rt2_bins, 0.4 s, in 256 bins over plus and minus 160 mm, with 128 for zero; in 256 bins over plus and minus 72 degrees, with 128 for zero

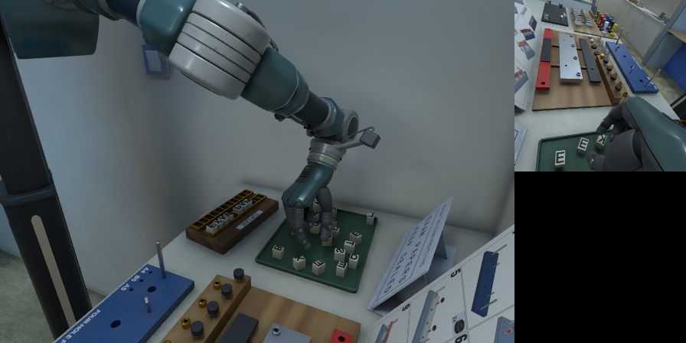R 332 -487 68, 0 -31 -95, -100 6 -2, 14, tips 15 26 124, 15 68 126, 6 44 74, -10 40 66, -21 39 59. Base. Camera -39 -849 439, 51 76 -41, 82 -57 -2

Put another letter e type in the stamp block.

0 129 121 114 127 128 133 216 128 128 128 128 128 128 128 128 128 128 128 128 128 128 128 128 128 128
